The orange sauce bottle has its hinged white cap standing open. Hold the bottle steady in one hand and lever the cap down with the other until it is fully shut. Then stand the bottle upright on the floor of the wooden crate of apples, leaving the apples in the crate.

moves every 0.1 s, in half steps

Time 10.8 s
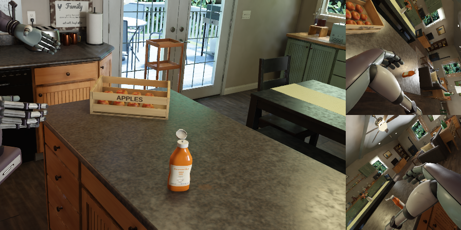C523 R407597474561518577579491439114t515476637i521609641m504609641r487610636l472611618e267570463 L374580600563507422430461440114t515524637i521391641m504391641r487390636l472389618e248608586

R502500499 L502500499t500499500i500501500m500501500r500501500l500501500
R510504499498500501500 L516494497504502501500t500497501i500502500r500502500l500501501
R522510497495500504500 L534484493511502503500t500490503i500507501m500504500
R540518495490500508500 L565470487522506503500t500500501i500501500m500501500l500501501
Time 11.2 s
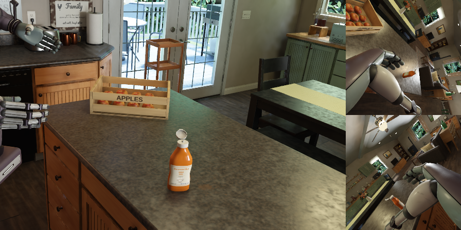C523 R409598474561520576579491439114t515476637i521609641m504609641r487610636l472611618e269570462 L376579599562510422430463439109t515518639i521395641m504393640r487392636l472390619e249606587

R559528495485500511500 L592456480533508504500t500503499l500501500
R575534496479500513500 L618452474539512504500
R584540500477500512500 L632456467542514505500t500501500
R590544504474500511500 L641468462539516504500e609400550
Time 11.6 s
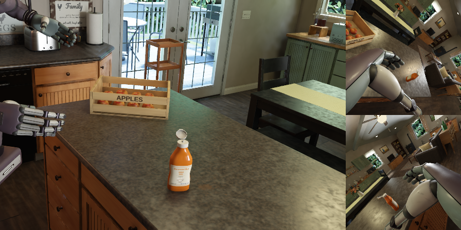C523 R420604473559533574580490440114t515476637i521609641m504609641r487610636l472611618e280564457 L394573595556528422426475437114t515523638i521393641m504393640r487392636l472395621e261591593

R591546508472500509500 L644480457535518503500
R591546514472498509500 L643490455532520502500l500495498
R590546518471498508500 L643500455528520501500
R588544524473498507500 L639508454525522500500
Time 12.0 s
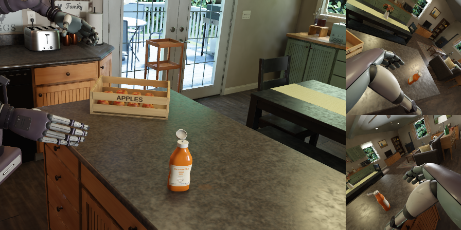C523 R433612474556546569581485443114t515476637i521609641m504609641r487610636l472611618e297560449 L414572589548542423420483442114t515523638i521393641m504392640r487392636l472391619e281576601

R585544527472500505500 L636518453523522501500
R574540532476498504500 L623522457519520500500
R561534530479498501500 L599524463515516499500
R547526527483498499500e564506477 L580524469510512499500e580478507
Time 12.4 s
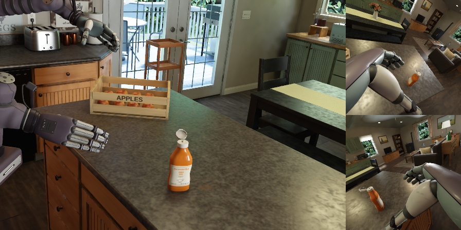C523 R446620479554557562582480447114t515476637i521609641m504609641r487610636l472611618e313560443 L435576581538552423414489450114t515523638i521393641m504392640r487392636l472390619e301568603

R540522525485498499500e556506477 L567522474508510497500
R535514522487500498500e551498481 L556518477506510498500
R535516522487500498500e550498505 L542518482
R535518522487500498500e545504483 L534514487502506499500
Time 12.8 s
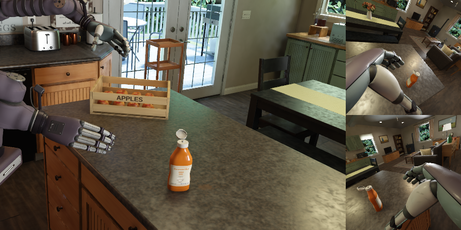C523 R451622481554560560583477448114t515476637i521609641m504609641r487610636l472611618e318561441 L445580577533555423411492456114t515523638i521393641m504392640r487392636l472390619e312566604

R533516523487500498500e545504483 L526510489502504499500
R532516519487500498500e540506480 L524510490502504499500
R532516519489500497500e542510475 L524510490502504499500
R533514518489498497500e541512472 L524508490504504499500
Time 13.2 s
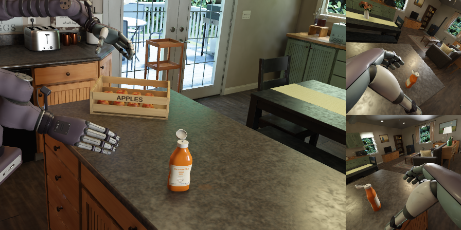C523 R453625483553563556583475450114t515476637i521609641m504609641r487610636l472611618e323561441 L450582575531555423410492458114t515523638i521393641m504392640r487392636l472390619e316564603

R533512517e539510477 L524510490504504499500
R530508515492498496500e533508485 L523510488503504501500
R521506514493500498500e522500501 L523510488502506499500
R516508518493500498500e518494517 L527512487502506499500
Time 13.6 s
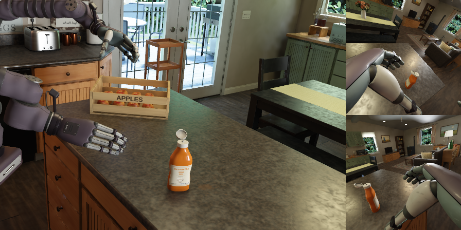C523 R458627485554565554583472452114t515476637i521609641m504609641r487610636l472611618e329562439 L454584573529557423408493460114t515523638i521393641m504392640r487392636l472390619e321563602

R518510517493500498500e517490526 L530516488502506499500
R519512519491498499500e521492531 L534520487502506499500
R521512518491498499500e521492533 L535522484502506499500
R521512520491498497500e521492533 L535524484502506499500
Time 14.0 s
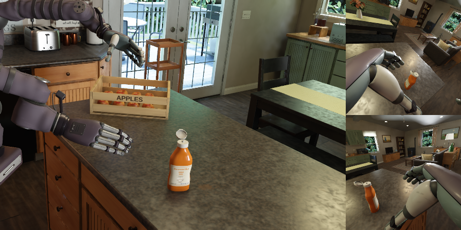C523 R461629488553567552583469454114t515476637i521609641m504609641r487610636l472611618e333562444 L459587572527558423407494463114t515523638i521393641m504392640r487392636l472390619e328562600

R522512522491500497500e523492537 L537524484501508497500
R532522534486498496500e535494556 L556538477501510497500
R544530549482498496500e549494583 L580556467501514497500
R553540565477496493500e560498611 L598574459501518497500
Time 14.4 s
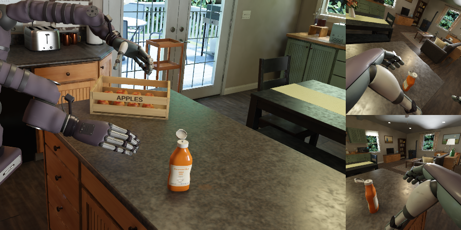C523 R466633493554569548583465457114t515476637i521609641m504609641r487610636l472611618e340561453 L467592568523558422405495468114t515523638i521393641m504392640r487392636l472390619e339562596

R557542572474496492500e559504628 L604586457499518496500
R553542577473496490500e553512640 L602592458496516495500
R547540579475496487500e546522651 L596596460496514495500
R542542583475496487500e538532660 L592600461494514496500
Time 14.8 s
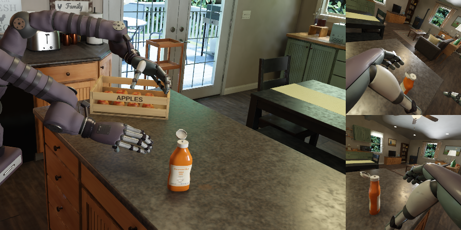C523 R477641506556573538582454466114t515476637i521609641m504609641r487610636l472611618e350563474 L486609560515557419402496479114t515523638i521393641m504392640r487392636l472390619e360566589

R541542585477494487500e530544667 L591606463492512494500
R535542587477494487500e520558675 L587612465490510495500
R531542589477494487500e510574678 L582616469489508493500
R526542590478494484500e499590682 L575618471487504494500
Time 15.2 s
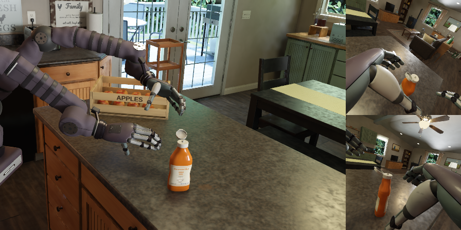C523 R484648520560574530580445476114t515476637i521609641m504609641r487610636l472611618e354571502 L501628554511552416401498486114t515523638i521393641m504392640r487392636l472390619e379577587

R521542590480494484500e490608678 L572620474485502494500
R516540587480494485500e481620666 L566622478486500496500
R512536580482496485500e477624647 L561622480486498496500
R507530567485496488500e477612615 L547606484489498497500
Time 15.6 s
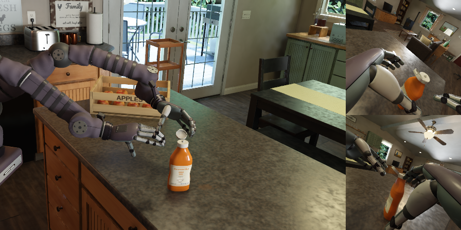C523 R487654532564573525577438484114t515476637i521609641m504609641r487610636l472611618e352589529 L511645551511546412401499487114t515523638i521393641m504392640r487392636l472390619e394592588

R504522551490498489500e482594584 L536584488491498497500
R502514531494498494500e487564551 L523552492
Re494536525 L511526494
hold
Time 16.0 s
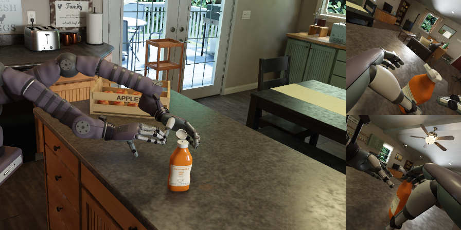C523 R488658539567571522574434488114t515476637i521609641m504609641r487610636l472611618e350601539 L516656550512543410401500487114t515523638i521393641m504392640r487392636l472390619e400601589

L497500499500498500500
hold
hold
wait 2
R496498495 L496496495
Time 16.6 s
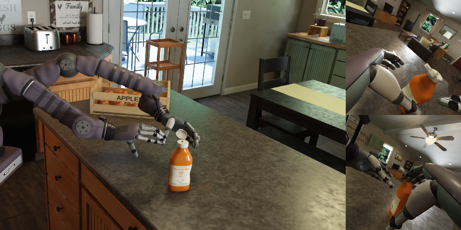C523 R488658539567571522574434488114t515476637i521609641m504609641r487610636l472611618e349601540 L516657550513542410401500486114t515523638i521393641m504392640r487392636l472390619e400601589

R496498493 L494494496
hold
hold
hold
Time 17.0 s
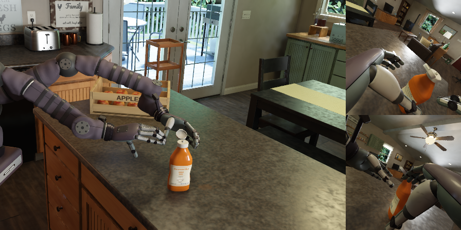C523 R488658538567571522574434488114t515476637i521609641m504609641r487610636l472611618e350601539 L516656549513542410401500486114t515523638i521393641m504392640r487392636l472390619e400601589

L501506483t500498501i500502500m500502500r500502500l500503501
L503514465t500490502i500511500m500511500r500511500l500509502
L506526443t500493502i500504500m500503500r500506500l500505501
L507530432i500503500m500503500r500503500l500505500
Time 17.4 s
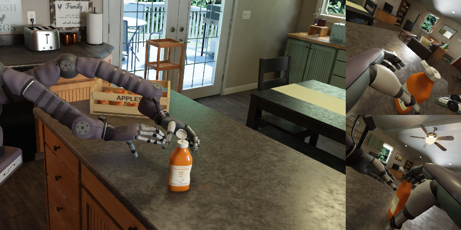C523 R488658538567571522574434488114t515476637i521609641m504609641r487610636l472611618e350601539 L517659544512543410401500486101t515516640i521400641m504398641r488400636l472397621e401602588

L506532430500498500500t500498500i500503500m500504500r500503500
L506528437m500505500
L506522448t500500499m500504500
L504518454t500499500m500501500
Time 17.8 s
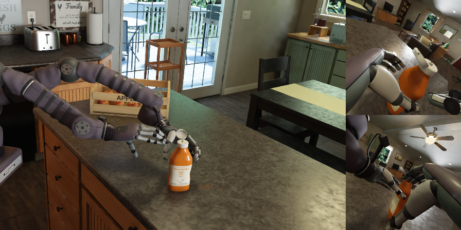C523 R488658538567571522574434488114t515476637i521609641m504609641r487610636l472611618e349601539 L518664534513543410401499485095t515514640i521403641m504403641r488403636l472400620e403604584

L503510470t500489502i500507500m500504500
Lt500499500i500501500m500501500
L498500494t500495500i500503500m500502500
Lt500505498i500496500m500498500
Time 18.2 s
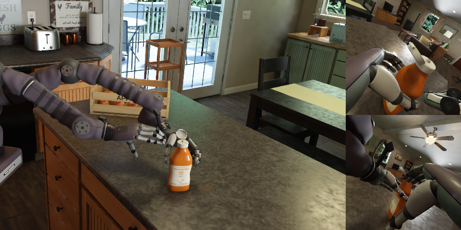C523 R488658538567571522574434488114t515476637i521609641m504609641r487610636l472611618e349601539 L519665531513542410401500485087t515508641i521407641m504405641r488403636l472400620e404605583

hold
hold
L499498496t500495500i500504500m500505500r500505500l500506500
L498500494m500505500
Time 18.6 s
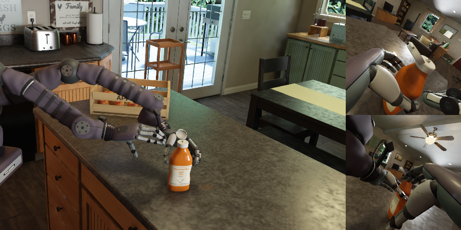C523 R488658538567571522574434488114t515476637i521609641m504609641r487610636l472611618e349601539 L519665531513542410401500485087t515509640i521406641m504407641r488406636l472404621e404605583

Lt500494500i500505500m500505500r500505500l500506500
Lt500495500i500505500m500505500r500505500l500506500
Lt499501500i500505500m500505500r500505500l500506500
Li500505500m500505500r500505500l500506500
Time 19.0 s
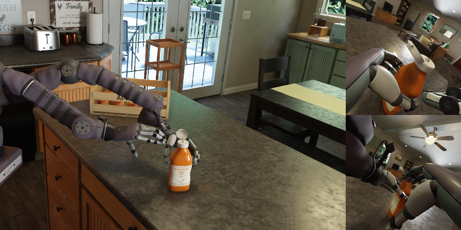C523 R488658538567571522574434488114t515476637i521609641m504609641r487610636l472611618e349601539 L519665531513542410401500485078t515507640i521413641m504413641r488413636l472412620e404606583

Li500505500m500505500r500505500l500506500
Li500505500m500505500r500505500l500506500
Lt500499500i500501500m499500500r500505500l500502500
Lt501487501i500505499m500502499
Rt506503501i500503499m500501500 Lt501475501i500511499m500505499
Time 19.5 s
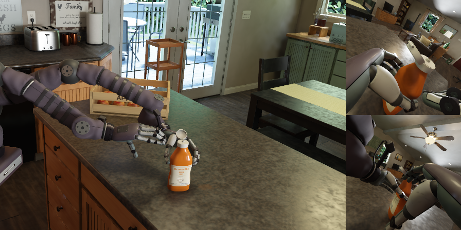C523 R488658538567571522574434488114t515476637i521609641m504609641r487610636l472611618e349601539 L519665531513543410401500485077t515507640i521415641m504415641r488418636l472417620e404606583

Rt534524504i501515495m500511500r500504500 Lt501470500i499516498m500509499r500504499
Rt564561492i504534484m500530496r499514497l498506497 Lm500509499r500505499
Rt563594468i505536480m500543489r497528492l494510493 Lt501471499i499518497m500511498l500502500
Rt522607448i504527481m500541482r495539482l490518486
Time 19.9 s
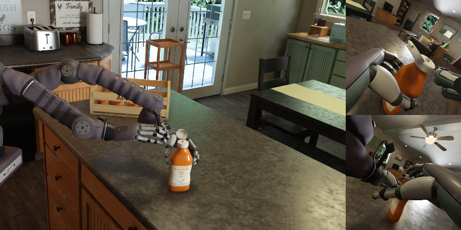C523 R488658538567571522574434488092t582535629i525642626m504641637r486626633l470615616e349601539 L519665531513543410401500485072t515504640i521416641m504416641r487419636l472417620e404606583

Rt481583454i502513489m500524485l490519483
Ri501509490m500512489r498516487l493514487
Rt484512495i501504496m500503496l497506493
Rt494498506i502493507m500476515r500491507l499500499
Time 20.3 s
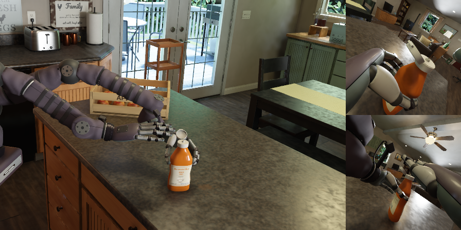C523 R488658538567571522574434488031t566616584i527657613m504666620r482656616l460632602e349601539 L519665531513543410401500485072t515504640i521416641m504416640r487419636l472418620e404606583

Rt493488514i503482517m501406521r503439525l502471517
Rt484481518i502468523m501371473r508384496l511420509
Rt474479513i502475516m501403429r508392442l518403466
Rt479485507i501485508m501463431r498441428l514437438
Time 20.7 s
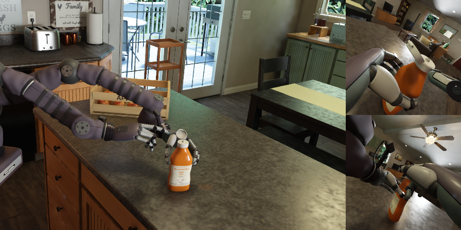C523 R488658538567571522574434488000t546597604i530627636m505533598r490539611l471547609e349601539 L519665531513543410401500485072t515504640i521416641m504416640r487419636l472418620e404606583

Rt488494502i500490505m501498470r501489452l507481452
Rt498497501m500501492r502500488l502500483
Rt500498501r501502494l501501493
R507502502t500498500l500502495
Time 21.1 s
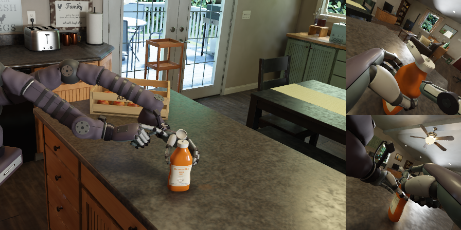C523 R488658538567571522574434488000t535590606i530617640m505531567r491528564l479529560e349601539 L519665531513543410401500485072t515504640i521416641m504416640r487419636l472418620e404606583

R527512510500498500500t500498499r500501497
R548518518t500499499
R563518524
R564506521502498499500
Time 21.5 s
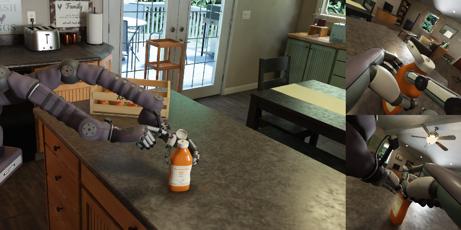C523 R494660541566571522574434489000t535588605i530617641m505532567r491530561l478531556e355605539 L519665531513543410401500485072t515504640i521416641m504416640r487419636l472418620e404606583

R553488514
R537472503
R518458492
R508452480499500498500
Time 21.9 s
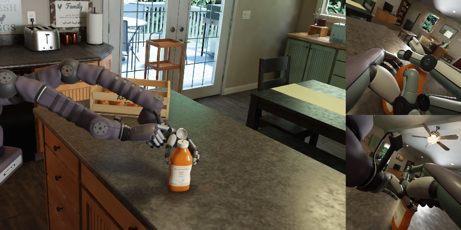C523 R502659543566571523574434489000t535588605i530617641m505532567r491530561l478531556e360607537 L519665531513543410401500485072t515504640i521416641m504416640r487419636l472418620e404606583

R504452473
R503458465
R503466459 Lt500471499
R505474452
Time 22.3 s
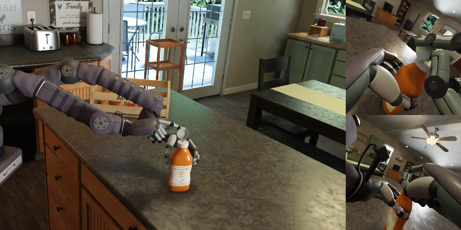C523 R503651538567571523574434490000t535588605i530617641m505532567r491530561l478531556e361601533 L519665531513543410401500485072t515504640i521416641m504416640r487419636l472418620e404606583

R506486448
R506500448
R505512450
R505522456
